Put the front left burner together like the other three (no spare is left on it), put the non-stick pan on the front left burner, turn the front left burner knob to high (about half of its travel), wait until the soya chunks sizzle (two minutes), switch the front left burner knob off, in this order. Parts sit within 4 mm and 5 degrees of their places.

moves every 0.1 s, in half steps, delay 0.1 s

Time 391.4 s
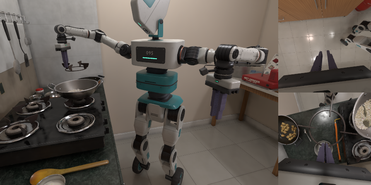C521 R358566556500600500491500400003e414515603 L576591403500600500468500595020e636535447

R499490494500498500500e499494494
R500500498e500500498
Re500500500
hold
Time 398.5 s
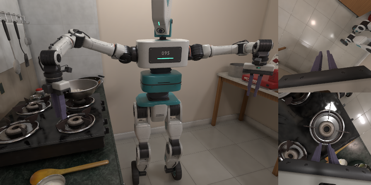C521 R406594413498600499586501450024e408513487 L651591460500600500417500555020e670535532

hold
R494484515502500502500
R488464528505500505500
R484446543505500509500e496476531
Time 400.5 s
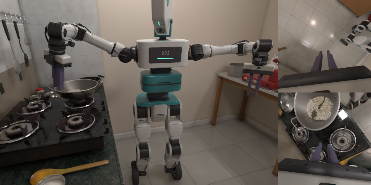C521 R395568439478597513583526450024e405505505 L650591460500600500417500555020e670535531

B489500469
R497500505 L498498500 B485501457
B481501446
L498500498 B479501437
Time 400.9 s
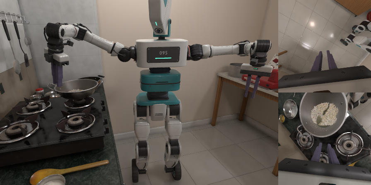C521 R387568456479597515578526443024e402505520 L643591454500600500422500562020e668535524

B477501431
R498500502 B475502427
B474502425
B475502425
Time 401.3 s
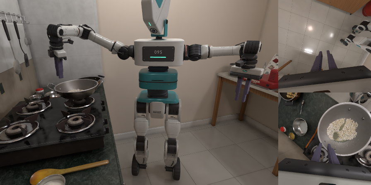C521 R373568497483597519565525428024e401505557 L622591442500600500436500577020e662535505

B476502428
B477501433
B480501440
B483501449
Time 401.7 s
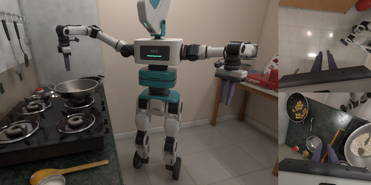C521 R367568543488597522548525416024e408505596 L599591436500600500454500589020e652535488

R501500496 B487501460
L502502500 B491500472
L502500500 B495500485
R499500496 L502500500
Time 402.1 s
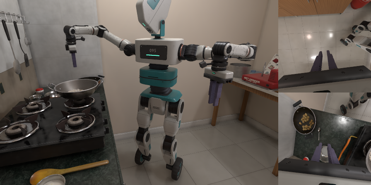C521 R369567570490597523537525410024e416505617 L586591434500600500466500594020e644535480

hold
hold
hold
hold
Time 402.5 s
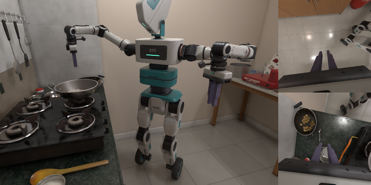C521 R369567571490597524536526410024e416505618 L585591434500600500467500594020e644535479

R508506527507500503508
R514514557513502506512e517502534
R518540572517502506500e520504540
R521564574519504507500e515508534
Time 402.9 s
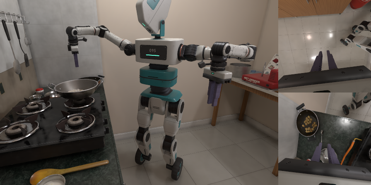C521 R371569577488595528535531411027e418505622 L585591434500600500467500594020e644535480

R520582566519502507500e510510527
R517588560519502505500e504508516
R516588558517502506500e501506504
R516588558517502506500
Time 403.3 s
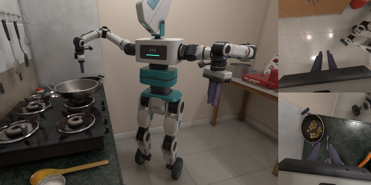C521 R374583590484590540532543415036e421507628 L585591434500600500467500594020e644535480

R516588558517502506500
R518584556517502506500
R514568544513500504500
R509548531508500503500
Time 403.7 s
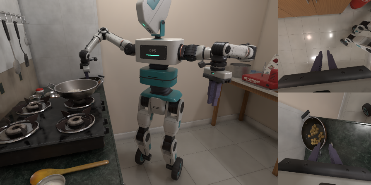C521 R379605604481583553528556422036e419510627 L585591434500600500467500594020e644535480

R504526516504500501500
R503508506502500502500
hold
R500498500
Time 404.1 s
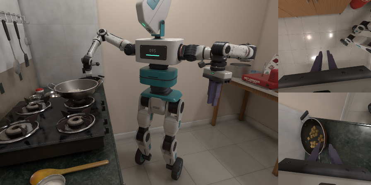C521 R380611608480580556527560425036e417512626 L585591434500600500467500594020e644535480

hold
hold
R498500498
hold
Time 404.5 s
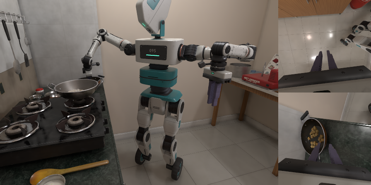C521 R380611608480580557527560425036e417512626 L585591434500600500467500594020e644535479

hold
hold
R497518510
R493536519
R491542523
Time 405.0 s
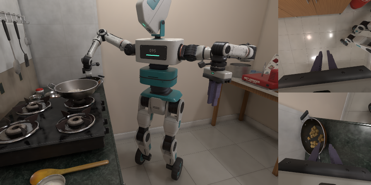C521 R379613609480580557527560425036e417513626 L585591434500600500467500594020e644535479

R491538523
R491534523
R491534523500500500500
R492534525
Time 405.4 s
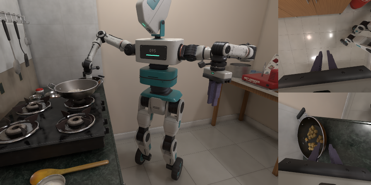C521 R377621614480580557527560425036e415516626 L585591434500600500467500594020e644535479

R491532523
R493530521
R495526519
R495516511
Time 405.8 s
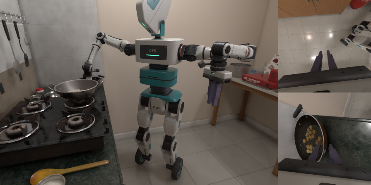C521 R376628619480580557527560425036e414519625 L585591434500600500467500594020e644535480

hold
R500500500
hold
hold
R497496494500506500500
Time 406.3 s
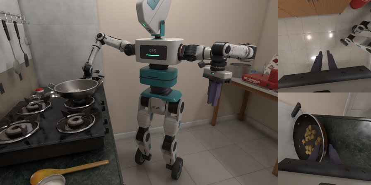C521 R375630621480580557527560425036e414520625 L585591434500600500467500594020e644535480

R493490491500512500500
R491492491500514500500
R489496495500514500500
R488500498500514500500
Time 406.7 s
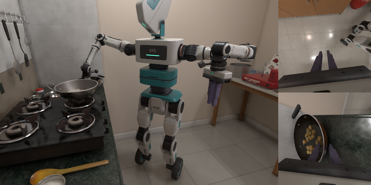C521 R374629619484580558521560423036e413522626 L585591434500600500467500594020e644535480

R488500498500514500500
R488500498500512500500
R490500497500512500500
R490502497500514500500
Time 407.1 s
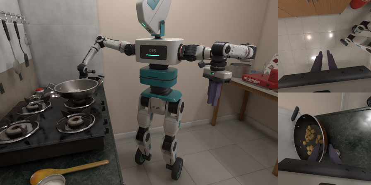C521 R371629619490580559514560421036e412527626 L585591434500600500467500594020e644535479

R490504499500514500500
R490506503500510500500
R493508505500508502500
R497506505
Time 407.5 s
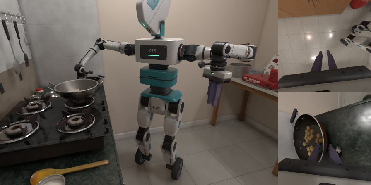C521 R369630619496580560506560420036e411532625 L585591434500600500467500594020e644535479

hold
hold
hold
R500500500500500500464
hold
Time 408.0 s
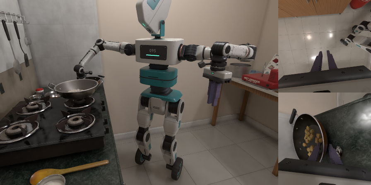C521 R369630620497580560504560420036e411533625 L585591434500600500467500594020e644535479

hold
hold
hold
hold
hold
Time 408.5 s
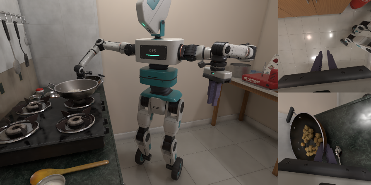C521 R369631619497581559504559419011e411533625 L585591434500600500467500594020e644535480

hold
R500484502
R500476502
R500468502
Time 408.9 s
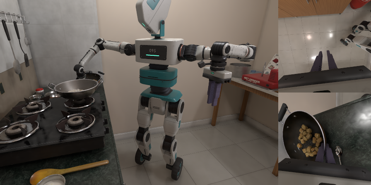C521 R369631619497582558504558418007e411531625 L585591434500600500467500594020e644535479

R502462500508500501500
R502470500510500501500
hold
hold
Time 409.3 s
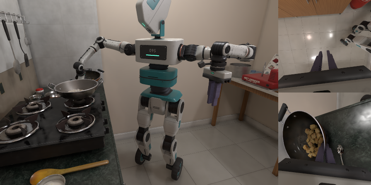C521 R368625619497581559504559419007e412528626 L585591434500600500467500594020e644535479

hold
R502494502508500499500
hold
hold
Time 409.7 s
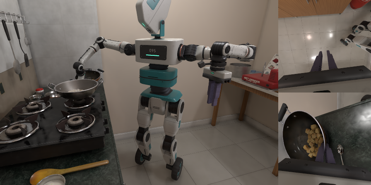C521 R368625619497580560504560420007e412529626 L585591434500600500467500594020e644535479

R502492502506500501500
R502492502
hold
hold
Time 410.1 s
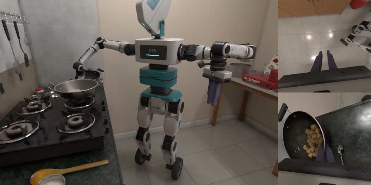C521 R368625619497580560504560420007e412529626 L585591434500600500467500594020e644535479

hold
hold
hold
hold
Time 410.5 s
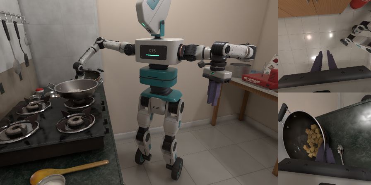C521 R368625619497580560504560420007e412529625 L585591434500600500467500594020e644535479

hold
hold
hold
hold
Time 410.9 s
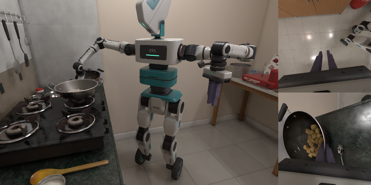C521 R368625619497580560504560420007e412529625 L585591434500600500467500594020e644535479

hold
hold
hold
hold
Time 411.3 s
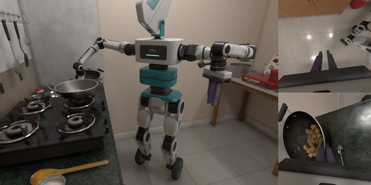C521 R368625619497580560504560420007e412529625 L585591434500600500467500594020e644535479

hold
hold
hold
hold
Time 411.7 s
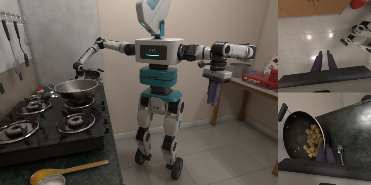C521 R368625619497580560504560420007e412529625 L585591434500600500467500594020e644535479

hold
hold
hold
hold
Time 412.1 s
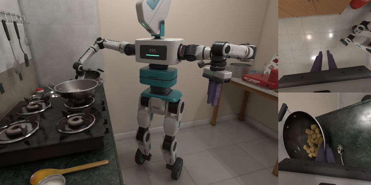C521 R368625619497580560504560420007e412529625 L585591434500600500467500594020e644535479

hold
hold
hold
hold
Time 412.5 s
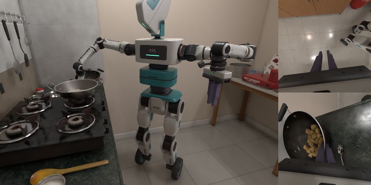C521 R368625619497580560504560420007e412529625 L585591434500600500467500594020e644535479

hold
hold
hold
hold
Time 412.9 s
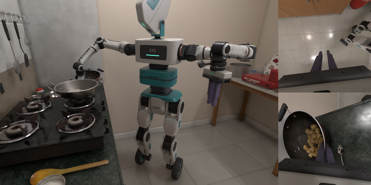C521 R368625619497580560504560420007e412529625 L585591434500600500467500594020e644535479

hold
hold
hold
hold
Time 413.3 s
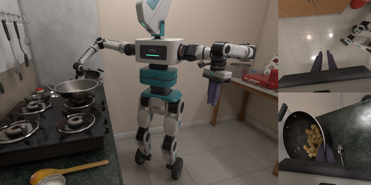C521 R368625619497580560504560420007e412529625 L585591434500600500467500594020e644535479

hold
hold
hold
hold
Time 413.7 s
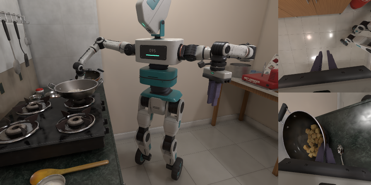C521 R368625619497580560504560420007e412529625 L585591434500600500467500594020e644535479

hold
hold
hold
hold
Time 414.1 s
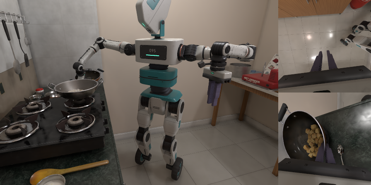C521 R368625619497580560504560420007e412529625 L585591434500600500467500594020e644535479

hold
hold
hold
hold
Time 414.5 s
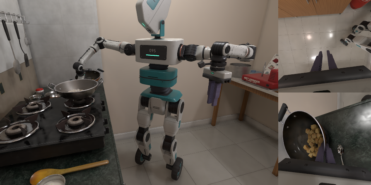C521 R368625619497580560504560420007e412529625 L585591434500600500467500594020e644535479

hold
hold
hold
hold
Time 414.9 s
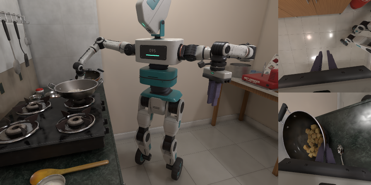C521 R368625619497580560504560420007e412529625 L585591434500600500467500594020e644535479

hold
hold
hold
hold
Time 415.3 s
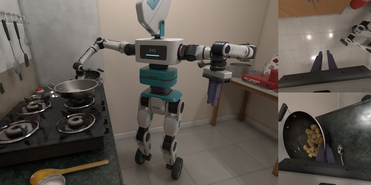C521 R368625619497580560504560420007e412529625 L585591434500600500467500594020e644535479

hold
hold
hold
hold
